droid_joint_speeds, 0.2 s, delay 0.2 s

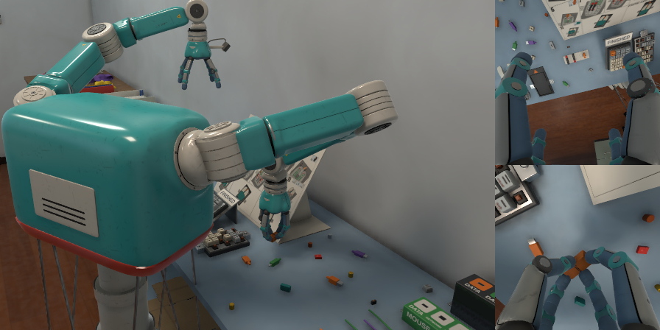R joints 95 66 -115 134 -104 56 5, 316 -251 78, 1 0 -100, -14 -99 0, 11, tips 0 -12 123, 21 0 123, 0 12 123, -22 0 123. L joints 111 40 -73 65 -71 106 -37, 513 128 406, 0 0 -100, 0 -100 0, 126, tips 0 73 123, 73 0 123, 0 -73 123, -73 0 123. Torso joints 437. Base. Camera -659 -743 702, 80 47 -37, 51 -86 1

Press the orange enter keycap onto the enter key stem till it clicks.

[0.01, -0.75, 0.29, 0.05, -0.09, 0.22, 1.43, 1.00, 0.000, 0.000, 0.000, 0.000, 0.000, 0.000, 0.000, 0.000, 0.000, 0.000, 0.000, 0.000, 0.01, 0.00, 0.00, -0.01, 0.00, 0.01, -0.01, 0.00, 0.000, 0.000, 0.000, 0.000, 0.000, 0.000, 0.000, 0.000, 0.000, 0.000, 0.000, 0.000, -0.004, 0.000, 0.000, 0.00]
